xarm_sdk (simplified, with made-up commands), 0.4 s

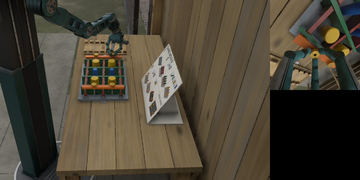R 134 537 110, -17 -18 -97, -67 -70 25, 26, tips 0 -22 153, 18 10 152, -19 11 152. Base. Camera 973 -993 1054, -32 75 -58, 90 42 5
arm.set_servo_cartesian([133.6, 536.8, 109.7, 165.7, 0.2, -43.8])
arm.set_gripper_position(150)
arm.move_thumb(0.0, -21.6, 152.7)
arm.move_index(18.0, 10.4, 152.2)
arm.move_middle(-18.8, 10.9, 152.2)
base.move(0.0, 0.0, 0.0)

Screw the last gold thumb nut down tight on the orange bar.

arm.set_servo_cartesian([132.5, 535.6, 108.5, 165.4, 0.0, -90.0])
arm.set_gripper_position(53)
arm.move_thumb(0.0, -12.4, 147.9)
arm.move_index(7.0, 4.4, 146.2)
arm.move_middle(-6.8, 3.8, 146.2)
